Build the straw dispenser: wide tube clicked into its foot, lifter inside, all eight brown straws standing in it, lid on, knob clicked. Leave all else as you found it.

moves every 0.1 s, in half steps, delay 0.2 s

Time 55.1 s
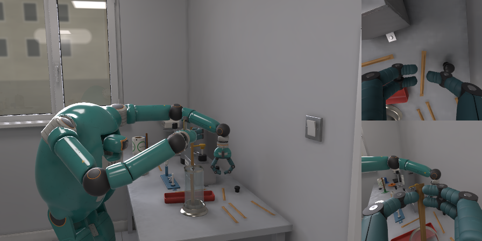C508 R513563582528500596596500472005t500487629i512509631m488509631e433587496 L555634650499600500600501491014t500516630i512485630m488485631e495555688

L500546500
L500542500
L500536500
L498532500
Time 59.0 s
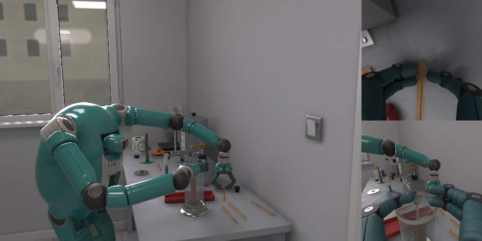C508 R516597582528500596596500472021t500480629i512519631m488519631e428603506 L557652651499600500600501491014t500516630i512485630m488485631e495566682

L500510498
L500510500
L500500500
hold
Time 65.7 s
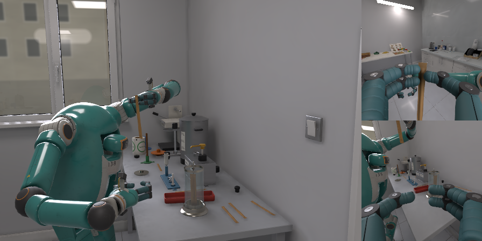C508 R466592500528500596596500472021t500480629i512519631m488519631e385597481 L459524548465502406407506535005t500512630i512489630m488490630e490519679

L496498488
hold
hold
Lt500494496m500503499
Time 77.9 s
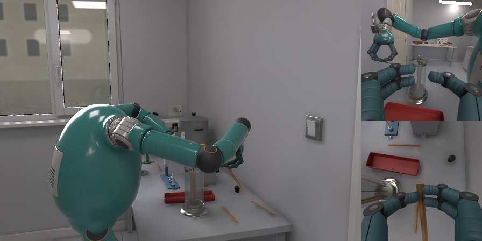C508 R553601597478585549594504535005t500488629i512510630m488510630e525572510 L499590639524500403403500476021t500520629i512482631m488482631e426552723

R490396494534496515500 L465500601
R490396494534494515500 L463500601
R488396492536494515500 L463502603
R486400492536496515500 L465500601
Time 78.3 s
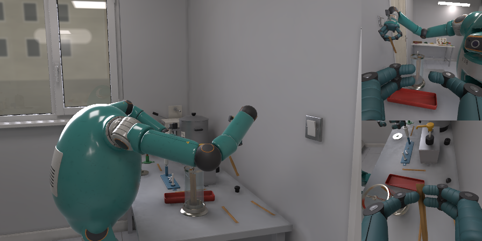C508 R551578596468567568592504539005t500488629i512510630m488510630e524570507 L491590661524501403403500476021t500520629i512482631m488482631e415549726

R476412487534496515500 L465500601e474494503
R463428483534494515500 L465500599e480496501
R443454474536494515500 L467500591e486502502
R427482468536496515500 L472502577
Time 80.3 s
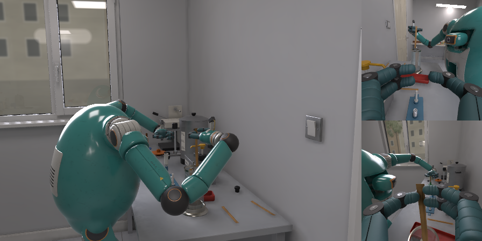C508 R518565584452500587587500548005t500488629i512510630m488510630e496602492 L478590696524501403403500476021t500520629i512482631m488482631e406549728

R504570504
R502580502
R502582502
R502582500
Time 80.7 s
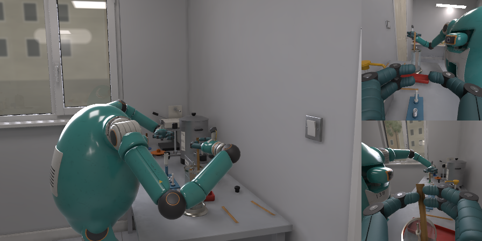C508 R519579585451500587587500549005t500488629i512510630m488510630e492607493 L478590696524501403403500476021t500520629i512482631m488482631e406549728

R500576500t500503498
R500556500t500501500i500499500m500499500
R500536500t500499500i500501500m500501500
R500518500t500498500i500503500m500502500
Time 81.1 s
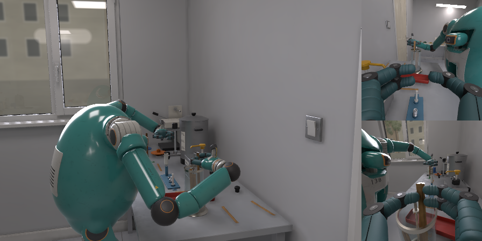C508 R519595585451500587587500549005t500487629i512510630m488510630e487613495 L478590696524501403403500476021t500520629i512482631m488482631e406549728

Rt500496500i500504500m500504500
Rt500493500i500508500m500507500
Rm500507500
hold
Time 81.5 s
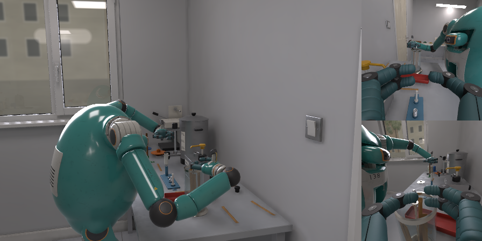C508 R519597585451500587587500549012t500484629i512513630m488514630e486614495 L478590696524501403403500476021t500520629i512482631m488482631e406549728

R502498496t500495500i500506500m500506500
R504494490t500488501i500513500m500513500
R511488480t500484506i500521510m500520510
R519482473t500481514i500523516m500523516
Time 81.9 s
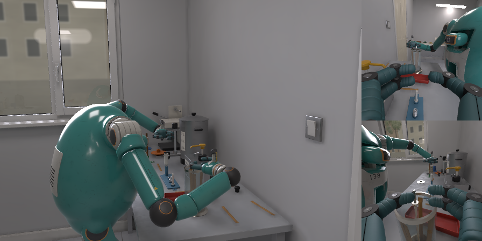C508 R520596584451500587587500549027t500477629i512521630m488522630e486613495 L478590696524501403403500476021t500520629i512482631m488482631e406549728

R523480479496502496500t500483515
R524480499490502494500t500489510
R523482533484502490500
R522488571478504485500
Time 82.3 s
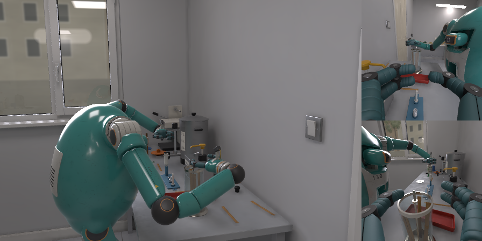C508 R524592581452504588588500548072t500456644i512544646m488544646e490609493 L478590696524501403403500476021t500520629i512482631m488482631e406549728

R519492595475506483500
R517496605475506481500
R517496609473506479500
R517496613471506479500
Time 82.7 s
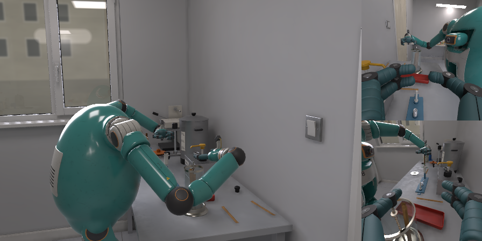C508 R528591596456522587589498546073t500454645i512545646m488545646e500604497 L478590696524501403403500476021t500520629i512482631m488482631e406549728

R517500611473506481500
R515506605473506481500
R513522596473506479500
R511542584473506479500
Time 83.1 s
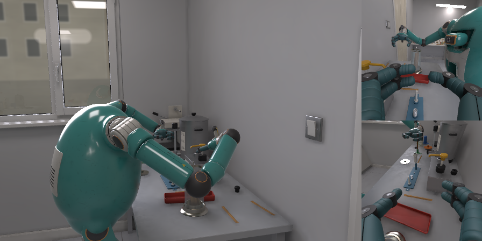C508 R532592622465549580590493543073t500454645i512545646m488545646e519593516 L478590696524501403403500476021t500520629i512482631m488482631e406549728

R510566572471506479500
R506582562471506479500
R506590554473506481500
R506594550473506481500
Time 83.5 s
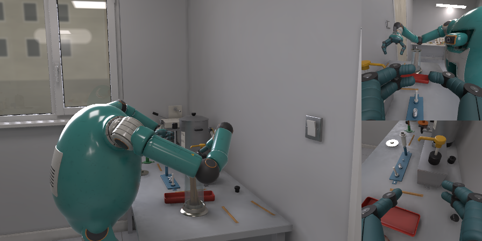C508 R535606638477569568590488542073t500454645i512545646m488545646e526589531 L478590696524501403403500476021t500520629i512482631m488482631e406549728

R506594550473506479500
R504596550473506479500
R505588544477506483500
R503578536482504485500
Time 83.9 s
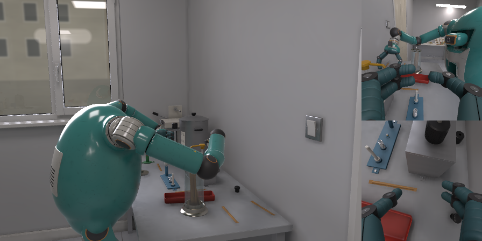C508 R537627649490584553589484542073t500454645i512545646m488545646e526590546 L478590696524501403403500476021t500520629i512482631m488482631e406549728

R503558524488502490500
R502536512494502494500
R502518504498502498500
hold
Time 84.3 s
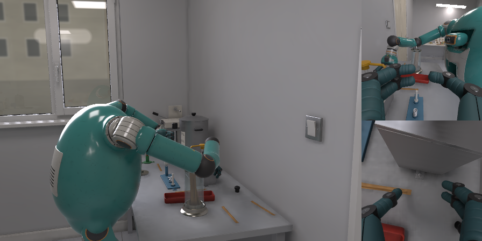C508 R538640654498589545589481541073t500454645i512545646m488545646e524592555 L478590696524501403403500476021t500520629i512482631m488482631e406549728

hold
hold
R500502500
R498506500
R496510498
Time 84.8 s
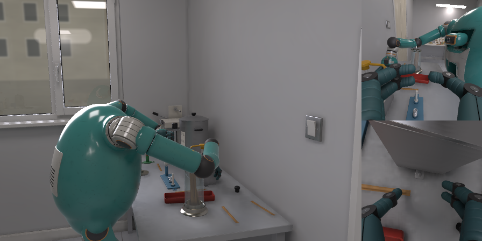C508 R538641654498589545589481541073t500454645i512545646m488545646e523593555 L478590696524501403403500476021t500520629i512482631m488482631e406549728

R496510498
R498510498
R498512500
R500512500
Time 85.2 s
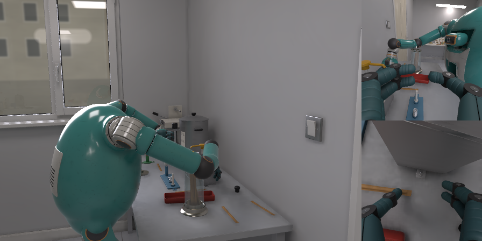C508 R537643654498589545589481541073t500454645i512545646m488545646e523594555 L478590696524501403403500476021t500520629i512482631m488482631e406549728

R500510500
R500510500
R500512500
R500512500
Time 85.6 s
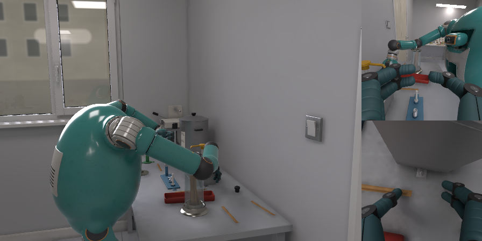C508 R537645654498589545589481541073t500454645i512545646m488545646e522595555 L478590696524501403403500476021t500520629i512482631m488482631e406549728

R500510500
R498512500
R496516500
R500500500500500500500
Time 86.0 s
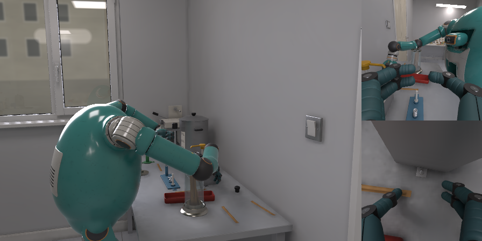C508 R537647654499589545589481541073t500455645i512545646m488545646e522595555 L478590696524501403403500476021t500520629i512482631m488482631e407549728

R498500498
R498500500
hold
hold
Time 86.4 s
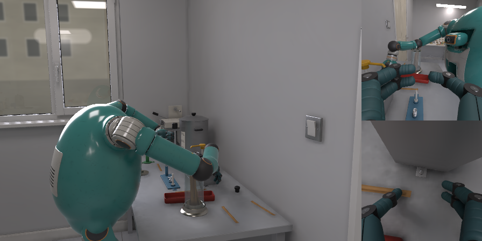C508 R537647654499589545589481541073t500454645i512545646m488545646e522596555 L478590696524500403403499476021t500520629i512482631m488482631e407550728

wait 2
R502502504498498500500
R512504508
R523504519
R535502523
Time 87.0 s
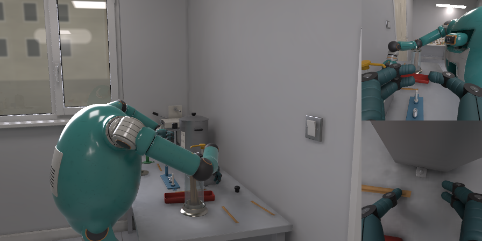C508 R538647654499589545589481542073t500454645i512545646m488545646e522595556 L478590696524501403403500476021t500520629i512482631m488482631e406549728

R541500523
R541498523500500500500
R533496519
R524496513
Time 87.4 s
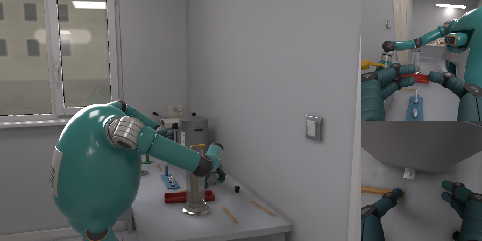C508 R546647659498590544589482542073t500454645i512545646m488545646e522592564 L478590696524501403403500476021t500520629i512482631m488482631e406549728

R512498506
R504500502
hold
hold
